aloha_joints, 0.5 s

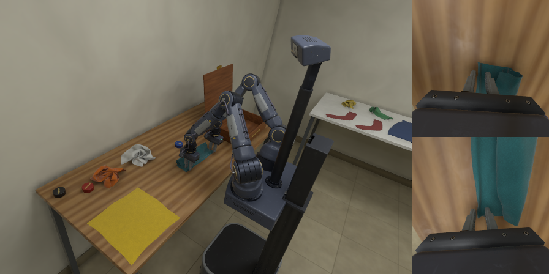R joints -7 49 -1 107 -38 32 -50, 442 -141 25, 0 0 -100, 100 0 0, 21. L joints -45 65 -47 104 40 35 -108, 451 105 26, 0 0 -100, 100 -1 0, 21. Torso joints 593. Base. Camera -204 1045 1006, 43 -72 -55, -82 -57 11
[-0.781, 1.126, -0.813, 1.807, 0.698, 0.616, -1.892, 0.19, -0.121, 0.853, -0.014, 1.867, -0.664, 0.563, -0.865, 0.19, 0.593, 0.000, 0.000, 0.000]

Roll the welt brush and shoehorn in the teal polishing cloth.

[-0.758, 1.139, -0.792, 1.807, 0.706, 0.589, -1.904, 0.19, -0.125, 0.876, -0.028, 1.869, -0.675, 0.536, -0.851, 0.19, 0.593, 0.000, 0.000, 0.000]
